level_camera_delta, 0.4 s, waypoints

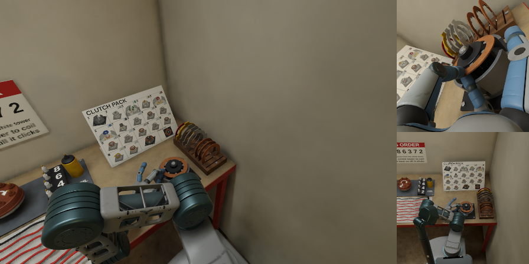R -155 620 464, 43 10 90, -7 99 -8, 0, tips 0 -7 156, 97 0 155, 0 7 157, -97 0 155. Base. Camera 1566, 0 64 77, 100 0 0

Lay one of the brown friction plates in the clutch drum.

R499520500496500507500t500531475i500500500m500454451r500500500 B500500500
